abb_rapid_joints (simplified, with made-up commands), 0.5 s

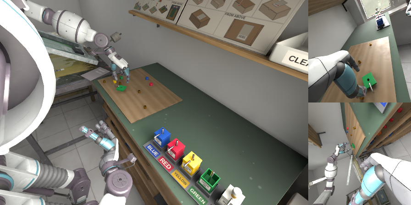R joints -6 45 -32 128 120 -39 37, 224 25 907, -29 82 50, 51 57 -64, 119, tips 21 -14 152, 30 130 154, 6 130 155. L joints 82 87 -90 118 96 -32 -34, 508 383 856, 0 0 -100, -59 81 0, 38, tips 21 -18 153, 21 -98 155, 9 -54 93. Torso joints 493. Base. Camera 171 -463 1395, 45 63 -63, 83 -56 3
T_ROB_R: MoveAbsJ [-6.1,44.6,-32.3,128.3,120.2,-39.0,37.2], v10, fine, tool0;
T_ROB_R: g_MoveTo 119.0;
T_ROB_R: Set_thumb [21.3,-13.6,151.9];
T_ROB_R: Set_index [29.9,129.6,153.6];
T_ROB_R: Set_middle [5.8,130.3,154.5];
T_ROB_L: MoveAbsJ [82.3,86.7,-89.8,117.8,96.3,-32.2,-34.5], v10, fine, tool0;
T_ROB_L: g_MoveTo 38.2;
T_ROB_L: Set_thumb [21.4,-17.6,153.1];
T_ROB_L: Set_index [21.4,-98.3,154.8];
T_ROB_L: Set_middle [8.9,-54.0,92.8];
Set_torso [492.7];
Set_base [0.0,0.0,0.0];

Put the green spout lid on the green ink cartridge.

T_ROB_R: Set_thumb [21.2,-13.5,151.9];
T_ROB_R: Set_index [30.0,129.5,153.6];
T_ROB_R: Set_middle [5.7,130.2,154.5];
T_ROB_L: MoveAbsJ [81.4,85.9,-90.3,117.1,94.8,-30.7,-33.5], v20, fine, tool0;
T_ROB_L: Set_thumb [21.5,-17.0,153.1];
T_ROB_L: Set_index [20.8,-98.6,154.8];
T_ROB_L: Set_middle [8.9,-54.0,92.9];
Set_base [0.1,-0.1,0.0];
